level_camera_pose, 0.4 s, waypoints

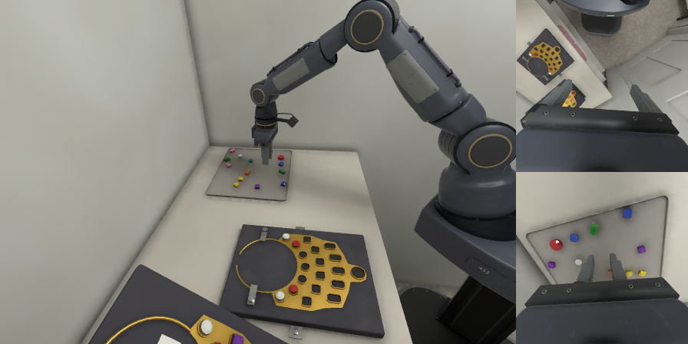R 9 454 739, 0 100 0, -32 0 -95, 29. L 360 52 108, 0 100 0, 64 0 -77, 110. Base. Camera 518, -3 57 82, 100 5 0
R502614435500600500468500405029 L590513277500600500564500423110 B500500500

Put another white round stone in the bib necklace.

R501617452500600500465500406029
